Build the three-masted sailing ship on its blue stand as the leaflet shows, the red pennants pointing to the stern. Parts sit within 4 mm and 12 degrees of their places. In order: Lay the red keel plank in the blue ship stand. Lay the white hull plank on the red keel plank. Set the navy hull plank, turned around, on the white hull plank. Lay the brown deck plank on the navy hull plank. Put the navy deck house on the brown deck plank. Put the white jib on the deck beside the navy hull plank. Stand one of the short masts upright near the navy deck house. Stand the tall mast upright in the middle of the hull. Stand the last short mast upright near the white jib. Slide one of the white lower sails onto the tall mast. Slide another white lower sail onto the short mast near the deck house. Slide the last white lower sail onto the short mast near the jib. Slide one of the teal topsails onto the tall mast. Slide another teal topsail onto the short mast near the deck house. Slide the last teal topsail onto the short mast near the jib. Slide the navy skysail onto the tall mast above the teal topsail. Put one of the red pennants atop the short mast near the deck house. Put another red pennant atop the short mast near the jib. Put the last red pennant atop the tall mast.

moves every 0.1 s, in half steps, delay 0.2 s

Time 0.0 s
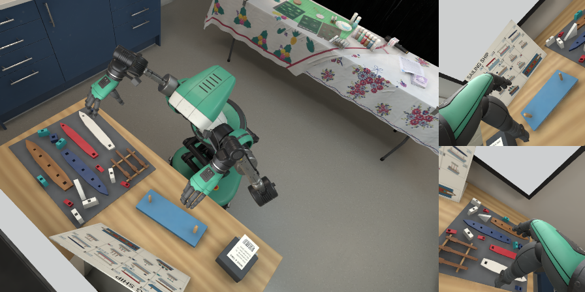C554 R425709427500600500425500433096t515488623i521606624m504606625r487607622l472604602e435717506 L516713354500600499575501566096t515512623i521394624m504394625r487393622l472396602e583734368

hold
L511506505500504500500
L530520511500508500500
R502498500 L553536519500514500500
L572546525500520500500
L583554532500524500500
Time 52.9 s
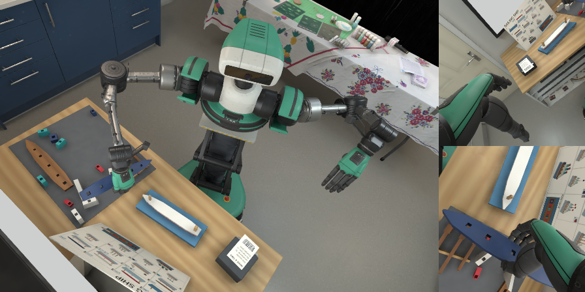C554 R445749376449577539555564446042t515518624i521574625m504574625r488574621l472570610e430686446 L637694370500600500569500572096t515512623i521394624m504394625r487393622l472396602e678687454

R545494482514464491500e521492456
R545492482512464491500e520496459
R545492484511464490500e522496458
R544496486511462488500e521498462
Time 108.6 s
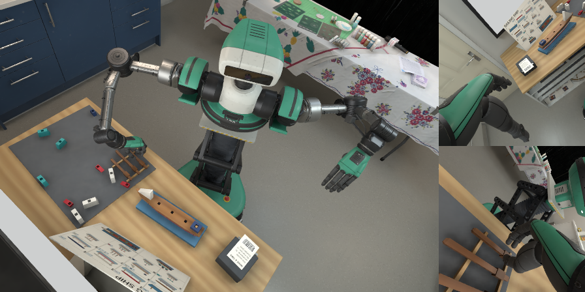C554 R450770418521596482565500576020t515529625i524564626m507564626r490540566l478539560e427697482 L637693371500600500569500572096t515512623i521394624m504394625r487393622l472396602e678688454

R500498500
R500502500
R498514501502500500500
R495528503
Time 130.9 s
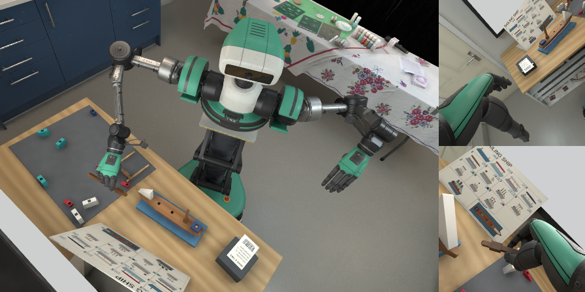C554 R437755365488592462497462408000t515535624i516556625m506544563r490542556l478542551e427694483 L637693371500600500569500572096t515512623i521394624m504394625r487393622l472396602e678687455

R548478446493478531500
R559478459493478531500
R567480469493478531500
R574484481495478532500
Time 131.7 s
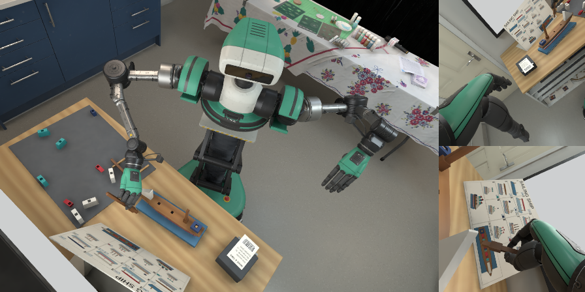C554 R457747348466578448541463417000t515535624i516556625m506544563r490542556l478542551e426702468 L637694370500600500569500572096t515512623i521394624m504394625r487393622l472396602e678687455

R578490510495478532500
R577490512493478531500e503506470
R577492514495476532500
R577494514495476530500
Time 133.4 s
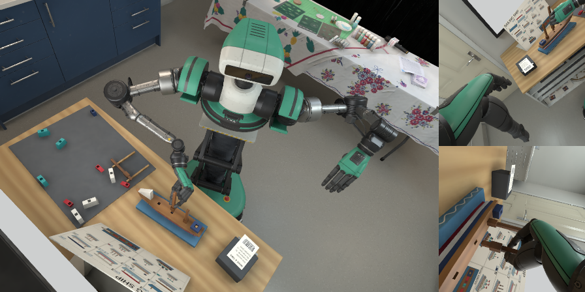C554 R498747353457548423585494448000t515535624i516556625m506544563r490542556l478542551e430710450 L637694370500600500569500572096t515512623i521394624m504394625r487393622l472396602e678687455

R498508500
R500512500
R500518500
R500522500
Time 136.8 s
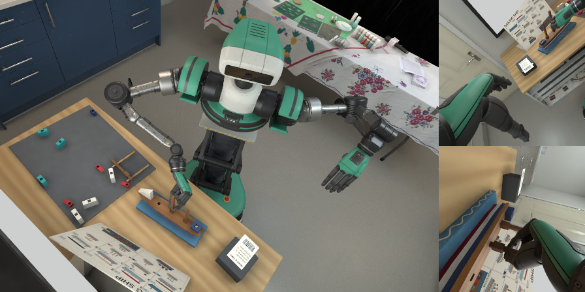C554 R498756353457549424587499450000t515535624i516556625m507545562r490543556l478542551e430712449 L637694370500600500569500572096t515512623i521394624m504394625r487393622l472396602e678687454

hold
hold
Rt501506498i501494498
Rt500502499i500498499
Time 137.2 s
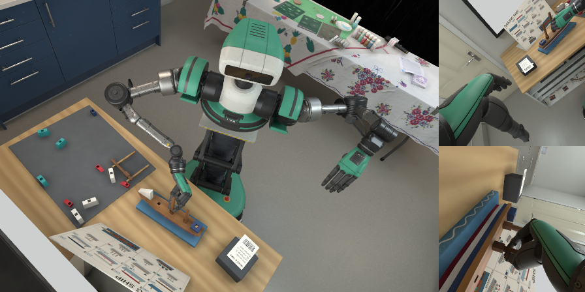C554 R498757353457549424587498450000t515536624i516556626m507545562r490543556l478542551e431713449 L637693370500600500569500572096t515512623i521394624m504394625r487393622l472396602e678687454

Rt500499500i500501500
Rt500499500
Rt500498500i500502500
Rt500498500i499502500
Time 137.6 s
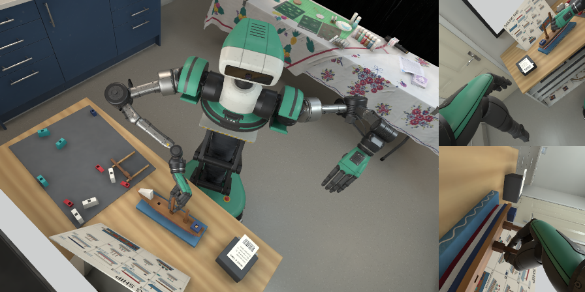C554 R498757353457549424587498450002t515535624i516558626m507545562r490543556l478542551e431713449 L637694370500600500569500572096t515512623i521394624m504394625r487393622l472396602e678687454

Rt500495500i499507500m500500502r500499501l500499501
Rt500496500i499506500m500497504r500497503l500500503
Rm500499505r500498506l500499503
Rm500499508r500499504l501498506
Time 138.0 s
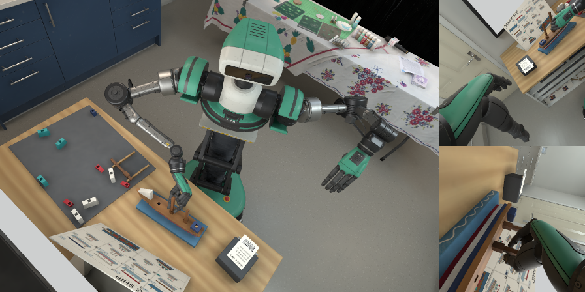C554 R498757353457549424587498450008t515531624i515562626m507545563r490542557l478541552e431713449 L637694370500600500569500572096t515512623i521394624m504394625r487393622l472396602e678687454

R500496500r500500503
R500476500m500500505r500500502l500500503
R500454500r500500502l500500502
R501434502m500500502r500500502
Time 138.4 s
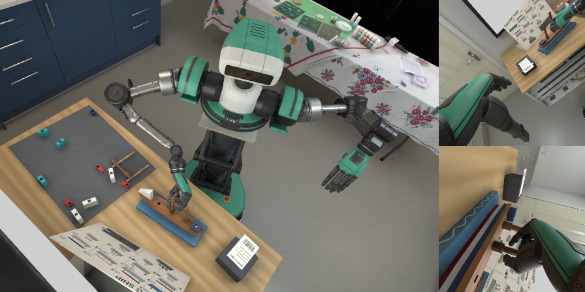C554 R498756353457549424587499450010t515529624i515565626m507543572r490540562l478539558e430712449 L637694370500600500569500572096t515512623i521394624m504394625r487393622l472396602e678687454

R500426502r500500502
R500422500r500500502
R500422500
R500422500
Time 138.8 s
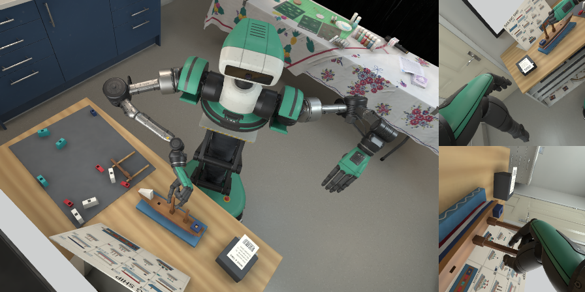C554 R498741353457549424587499450010t515529624i515565626m507543574r490540565l478539559e429706450 L637694371500600500569500572096t515512623i521394624m504394625r487393622l472396602e678687454

R498424501500500498500e498464500
R488442509509504490500e495464511
R475462519517508481500
R463486524522510474500
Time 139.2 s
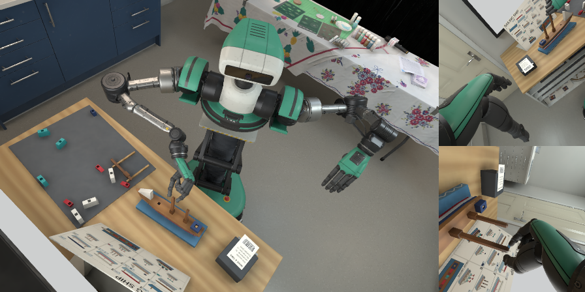C554 R497727353458552426586497449010t515529624i515565626m507543574r490540566l478539559e428699451 L637694370500600500569500572096t515512623i521394624m504394625r487393622l472396602e678687454

R459502527525512471500
R456514529525514471500
R458518529525516471500
R459520527523516471500
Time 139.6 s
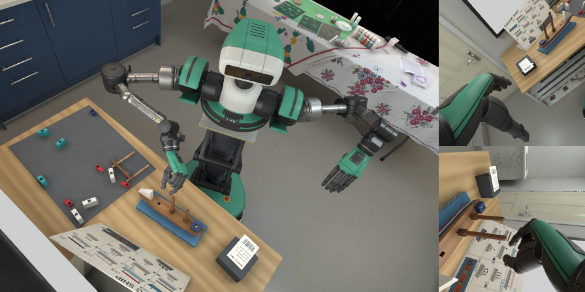C554 R490727359463569437581491443010t515529624i515565626m507543574r490540566l478539559e426697458 L637694371500600500569500572096t515512623i521394624m504394625r487393622l472396602e678687454

R459520527523516471500
R457520527521518472500
R457520527521520472500
R456522529519520472500
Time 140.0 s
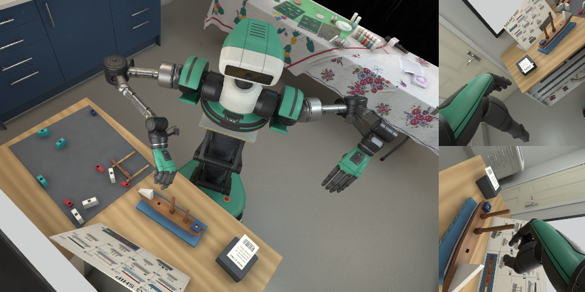C554 R482732365473585454572486432010t515529624i515565626m507543574r490540566l478539559e425695468 L637694370500600500569500572096t515512623i521394624m504394625r487393622l472396602e678687454

R456522529519520472500
R456522529519522472500
R458522529519522472500
R456524529517522471500
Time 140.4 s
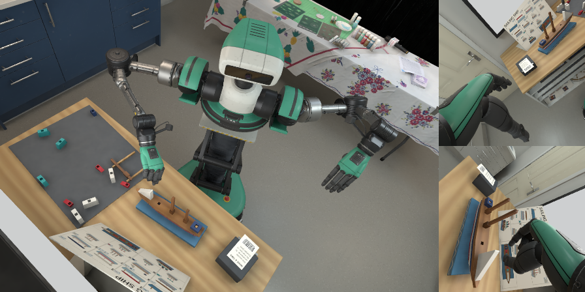C554 R474736372485594469558483420010t515529624i515565626m507543574r490540566l478539559e426694478 L637694371500600500569500572096t515512623i521394624m504394625r487393622l472396602e678687454

R456524529515524471500
R456524529515526473500
R454524530514526475500
R453524532512526474500
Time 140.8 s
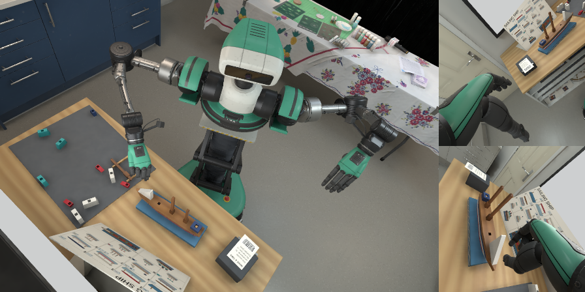C554 R465742379503598483537483409010t515529624i515565626m507543574r490540566l478539559e428693489 L637694370500600500569500572096t515512623i521394624m504394625r487393622l472396602e678687454

R455524533512528474500e514500538
R455526533510528474500
R455526533510530474500
R453528534510530476500
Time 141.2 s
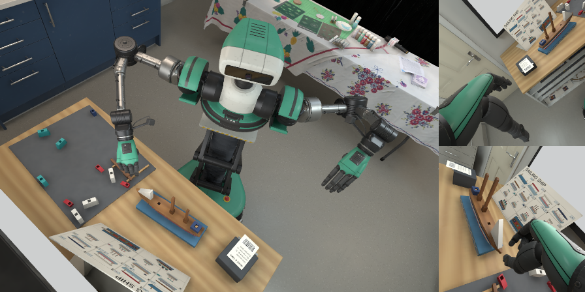C554 R456747386519598489516486402010t515529624i515565626m507543574r490540566l478539559e431692497 L637694371500600500569500572096t515512623i521394624m504394625r487393622l472396602e678687454

R453526534508530475500
R450526536506532477500
R450528537506532477500
R452530538503532478500
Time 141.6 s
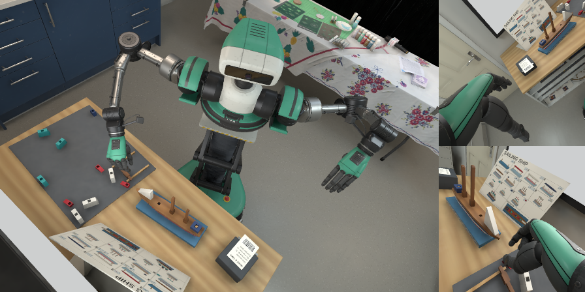C554 R447753393534593488491491401010t515529624i515565626m507543574r490540566l478539559e435690505 L637694370500600500569500572096t515512623i521394624m504394625r487393622l472396602e678687454

R452530538501532478500
R451530540501534480500
R449530541501534480500
R449532543498534481500
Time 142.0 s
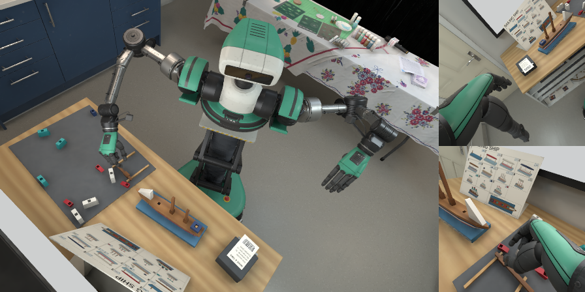C554 R438758401544587480467495406010t515529624i515565626m507543574r490540566l478539559e439690511 L637694370500600500569500572096t515512623i521394624m504394625r487393622l472396602e678687454

R449536543496536481500
R453540540494534482500
R459542535493532486500
R471538526494524490500
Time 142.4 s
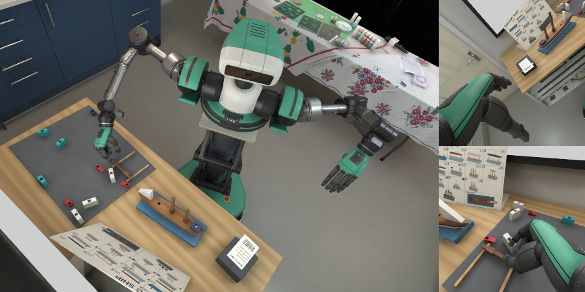C554 R429764408549581468447499415010t515529624i515565626m507543574r490540566l478539559e442691516 L637693371500600500569500572096t515512623i521394624m504394625r487393622l472396602e678687454

R486532515497516493500
R495520505
hold
hold
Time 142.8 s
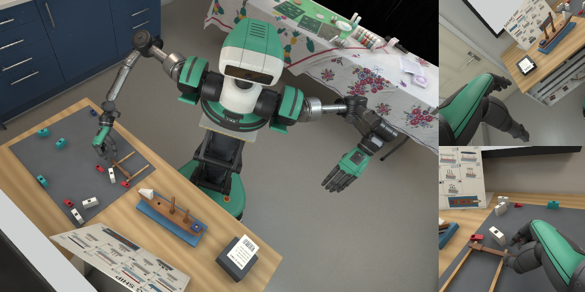C554 R424772412549576458435500424010t515529624i515565626m507543574r490540566l478539559e445697519 L637693371500600500569500572096t515512623i521394624m504394625r487393622l472396602e678687454

hold
R504514501500498500500
R504528501
R502534500502498500500
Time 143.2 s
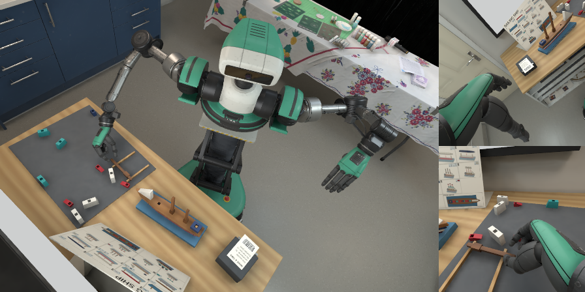C554 R424773413549577458435500424010t515529624i515565626m507543574r490540566l478539559e445697519 L637693371500600500569500572096t515512623i521394624m504394625r487393622l472396602e678687454

R500530500
R500518500
R500508500
hold
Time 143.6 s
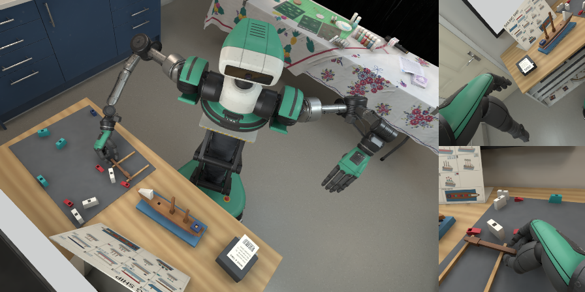C554 R424779413549577459436501423010t515529624i515565626m507543574r490540566l478539559e444701518 L637694370500600500569500572096t515512623i521394624m504394625r487393622l472396602e678687454

hold
Rt500502501i501496500
Rt500504501i501494500
Rt500505500i501494500
Rt500506500i500494500
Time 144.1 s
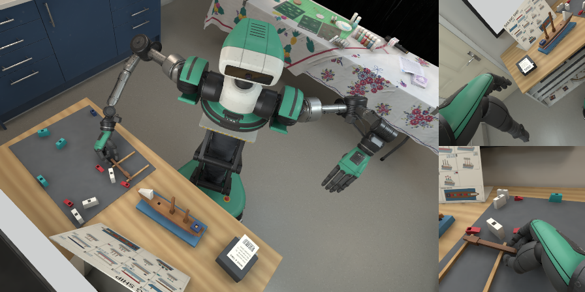C554 R424779413549577459436501423008t515530625i515563626m507543574r490540566l478539559e444701518 L637693371500600500569500572096t515512623i521394624m504394625r487393622l472396602e678687454

Rt500506500i500494500
Rt500505500i501493500
Rt500504498i501495498
Rt501508497i502491496m500500498r500501498l501500498
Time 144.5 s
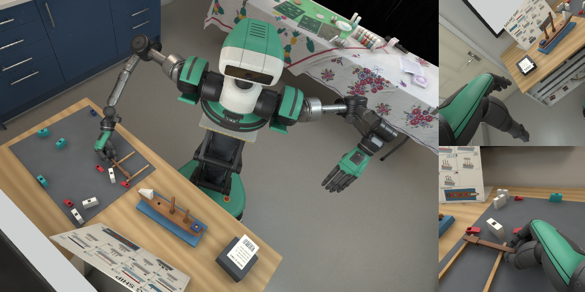C554 R424779413549577459436501423000t515535625i516557627m507543574r490540566l478539559e444701518 L637693371500600500569500572096t515512623i521394624m504394625r487393622l472396602e678687454

R500498500t501510496i502491496m500500497r500500497
R500486500t501511497i501490497m500500497r500500497l501501497
R500472500t501510497m500500497r500500497
R502468500m500500497r500500497l500500498
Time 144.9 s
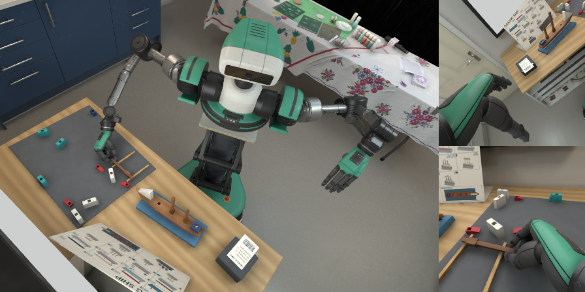C554 R424779413549577459436501423000t515536624i517556626m507543572r490540563l479539557e444700518 L637694370500600500569500572096t515512623i521394624m504394625r487393622l472396602e678687454

R502472500m500500497r500500497l500500498
R500484500
Rm500500497r500501497l500501498
R500498500
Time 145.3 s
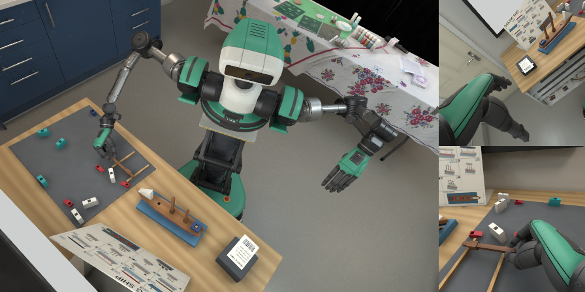C554 R425774413549577459436501423000t515536624i516556626m507543568r490540560l479540555e445697519 L637694371500600500569500572096t515512623i521394624m504394625r487393622l472396602e678687454

Rm500500497r500501498l500501498
R500496498
R499488487497494505500m500501498r500501499l500501498
R496476472497488514500
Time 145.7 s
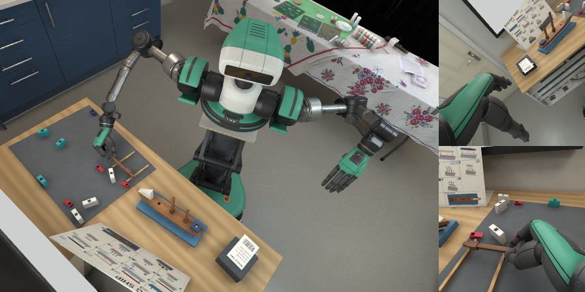C554 R424773413549577459436501423000t515536624i516556626m507543565r490541557l478541552e445697519 L637693371500600500569500572096t515512623i521394624m504394625r487393622l472396602e678687454

R493466451495482521500
R493464435494478527500m500501499r499501499
R494464422493476529500
R494468421493476531500
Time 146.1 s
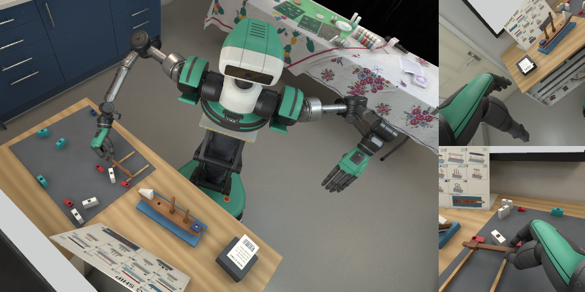C554 R424769407546580461442494419000t515536624i516556626m507544564r490542557l478542551e443696516 L637693371500600500569500572096t515512623i521394624m504394625r487393622l472396602e678687454

R494468421493476531500
R495468419493476531500
R499470419493476531500
R502470420493474531500
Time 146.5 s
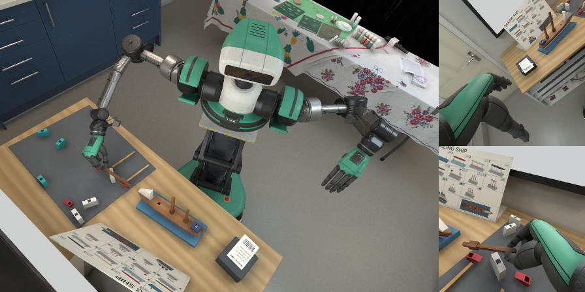C554 R422762391534587464460479411000t515536624i516556626m507545563r490543556l478542551e435696506 L637694370500600500569500572096t515512623i521394624m504394625r487393622l472396602e678687454

R506466421493476531500
R510464422493476531500
R518464426493476531500
R523462429493474531500
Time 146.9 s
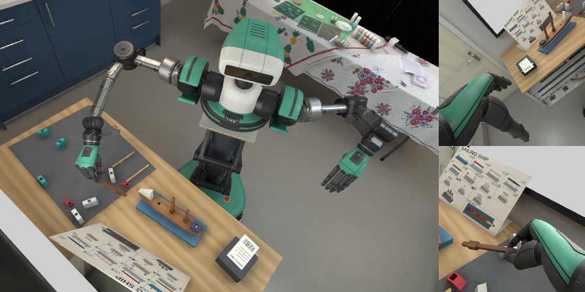C554 R421756373519592465485467407000t515536624i516556626m507545563r490543556l478542551e428696490 L637693370500600500569500572096t515512623i521394624m504394625r487393622l472396602e678687454

R536460436493474531500
R546460443493476531500
R558458454493476531500
R566458466493474531500
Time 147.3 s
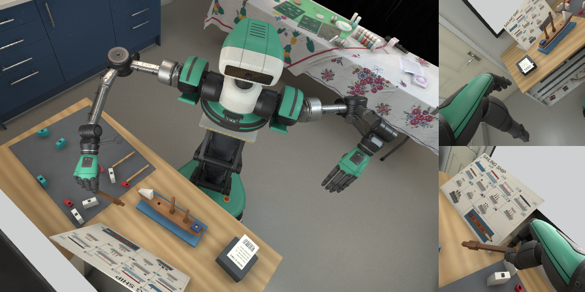C554 R426748359506593463511463408000t515536624i516556626m507545563r490543556l478542551e426696479 L637694370500600500569500572096t515512623i521394624m504394625r487393622l472396602e678687454

R573462480493474531500
R578464492491474529500
R580468502493474529500
R581468507493476529500
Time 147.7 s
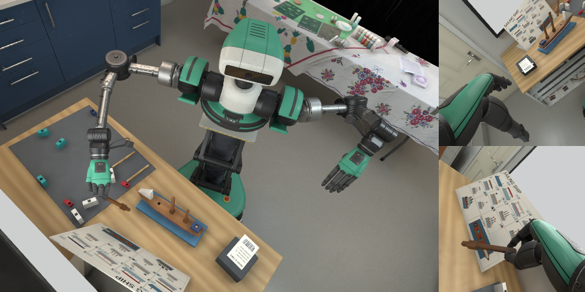C554 R437741352494591459532463413000t515536624i516556626m507545563r490543556l478542551e426695476 L637694370500600500569500572096t515512623i521394624m504394625r487393622l472396602e678687454

R582470511493476531500
R581472515493474531500
R579474521495474530500
R579476523495474530500t503509497
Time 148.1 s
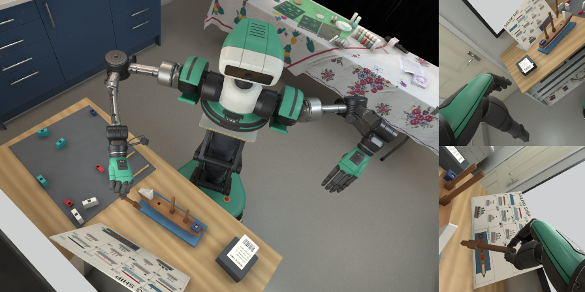C554 R453734353482586452554468423000t515536624i516556626m507545563r490543556l478542551e426694475 L637694371500600500569500572096t515512623i521394624m504394625r487393622l472396602e678687454

R579478523493474529500
R578484525493474529500e497490485
R576492524493474529500e498488481
R569500522495478528500
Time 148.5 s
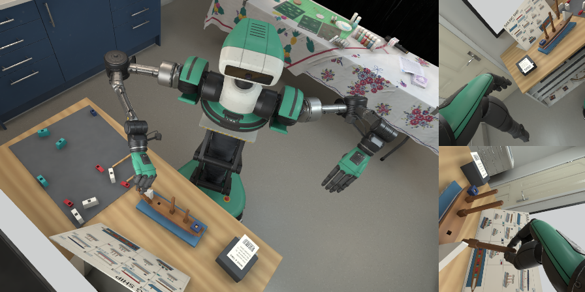C554 R469729357474579444574479436000t516536624i516556626m507545563r490543556l478542551e426694473 L637694371500600500569500572096t515512623i521394624m504394625r487393622l472396602e678687454

R545516517498484518500
R523524507498492510500t500509497
R507520504
R501508502500498500500
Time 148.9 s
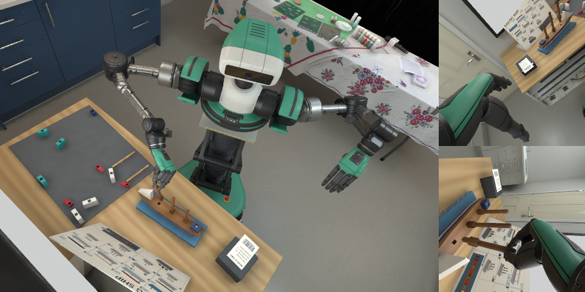C554 R483729361469571437586492449000t516536624i516556626m507545563r490543556l478542551e426692469 L637694370500600500569500572096t515512623i521394624m504394625r487393622l472396602e678687454

hold
hold
R500502500500498502500
R500504500497496505500
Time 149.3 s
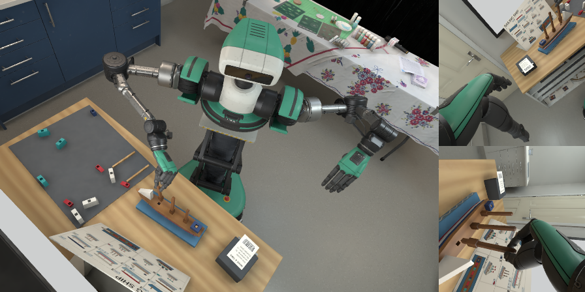C554 R483731361469571436586492450000t515536624i516556626m507545563r490543556l478542551e425693469 L637693371500600500569500572096t515512623i521394624m504394625r487393622l472396602e678687454

R500506500496496507500
R500506502496494507500
R501506502497494505500
R500508502497494505500
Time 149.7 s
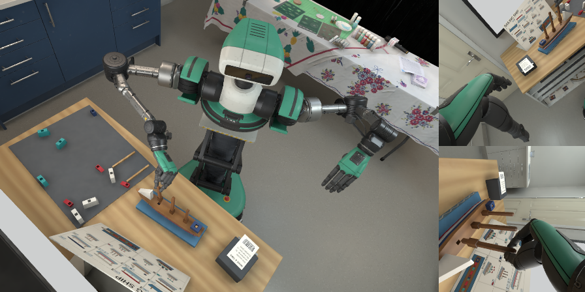C554 R483732361468568434588495452000t515536624i516556626m507545563r490543556l478542551e425693470 L637694370500600500569500572096t515512623i521394624m504394625r487393622l472396602e678687454

R500510500
R500512500
R500516500
R500520500
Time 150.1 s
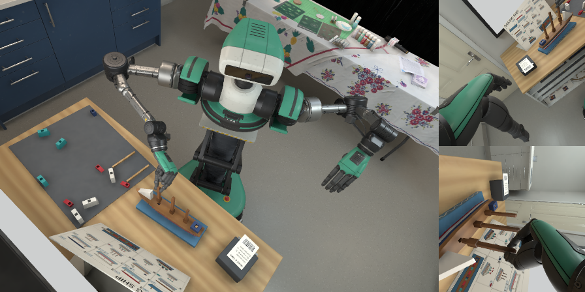C554 R483733361469566432590497456000t515536624i516556626m507545563r490543556l478542551e425693470 L637694371500600500569500572096t515512623i521394624m504394625r487393622l472396602e678687454

R500516500
hold
hold
hold
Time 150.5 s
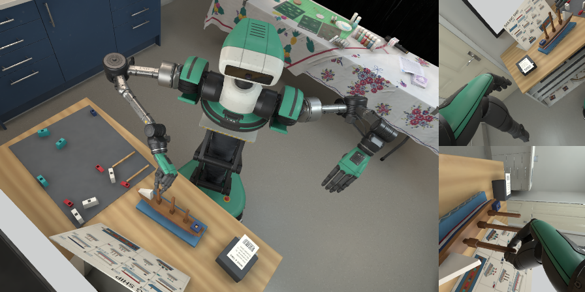C554 R483737361469566432590497456000t515536624i516556626m507545563r490543556l478542551e425694470 L637694370500600500569500572096t515512623i521394624m504394625r487393622l472396602e678687454

R500506500
R500512500
R500516498
R500514498
R500508500t501509498i502489496
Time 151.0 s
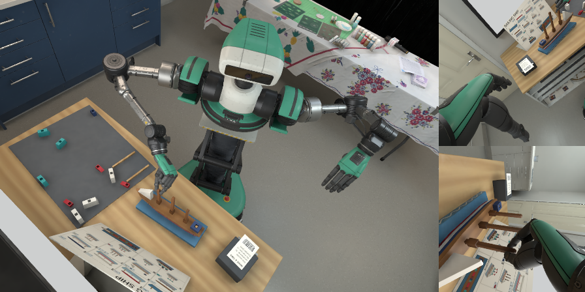C554 R483738361469566432590497456000t515536624i516556626m507545563r490543556l478542551e425694470 L637694371500600500569500572096t515512623i521394624m504394625r487393622l472396602e678687455

hold
hold
Rt501505499i501495499
Rt500501499i500501500
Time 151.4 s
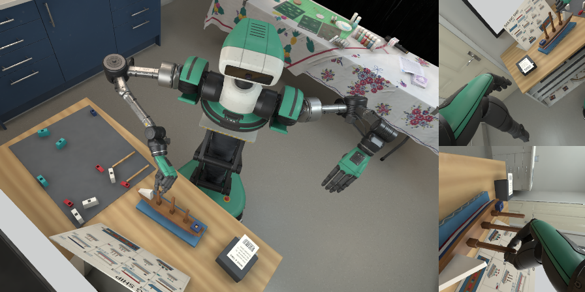C554 R483740361469566432590497456000t515535625i516555626m507545563r490543556l478542551e425695469 L637694370500600500569500572096t515512623i521394624m504394625r487393622l472396602e678687454

Rt500500499
Rt500499500i499502500
Rt500498500i499502500
R500500500t500497500i499503500
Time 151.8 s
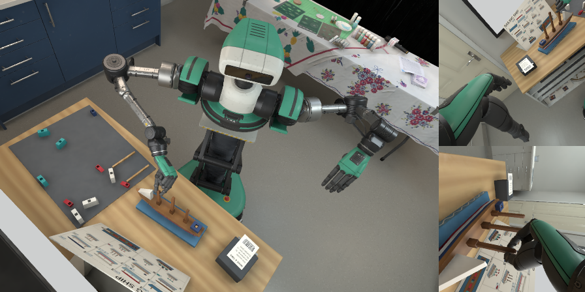C554 R483740361469566432590497456003t515533625i516558626m507545563r490543556l478542551e425695469 L637694370500600500569500572096t515512623i521394624m504394625r487393622l472396602e678687454

Rt500494500i499507500m500498503r500500503l500499503
Rt500497500i499506499m500499503r500499504
Rt500499500m499499507r500498507l501498506
Ri500501500m499500505l500499503
R500488500r500501503l500500503
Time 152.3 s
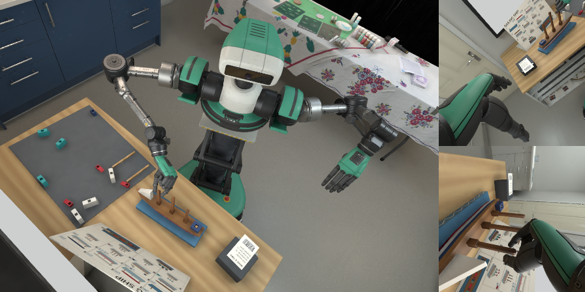C554 R483740361469566432590497456010t515529625i515563626m507544566r490542559l478541553e425695469 L637694370500600500569500572096t515512623i521394624m504394625r487393622l472396602e678687454

R500466500i500499500m500500502r500500502l500500502
R500452500m500500502r500500502
R500452500m500500502r500499502
R500464500m500500502l501500501
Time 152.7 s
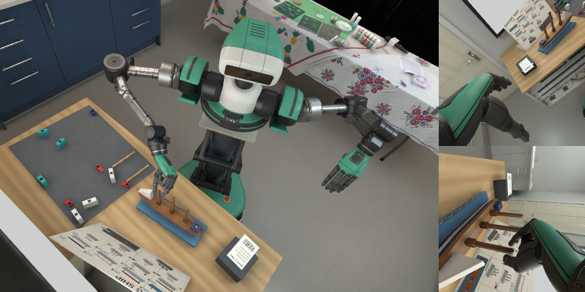C554 R483736361469566432590497456009t515529625i515564626m506543571r490541564l478540558e425694470 L637694370500600500569500572096t515512623i521394624m504394625r487393622l472396602e678687454

R500482500m500500502
Rm500500502
Rl500499501
hold
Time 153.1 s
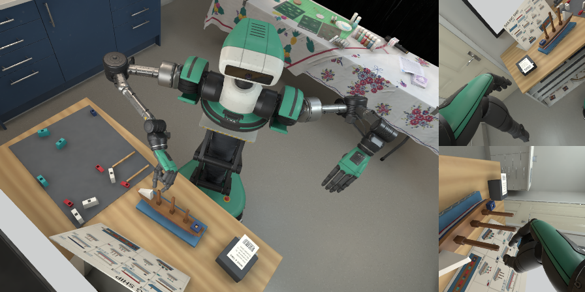C554 R483730361469566432590497456009t515529625i515564626m506543573r490540566l479540559e425693470 L637694370500600500569500572096t515512623i521394624m504394625r487393622l472396602e678687454

Rt500499500i500502500m500500501
Rt500490502i500512502m499501512r500500503l501500501
Rt500476502i502527502m498510532r500501525l502497513
Rt500465499i502531499m498538546r497526551l499509538
Rt500469496i502525497m498559536r496559549l493541546
Ri505517497m500551517r497558528l492565527
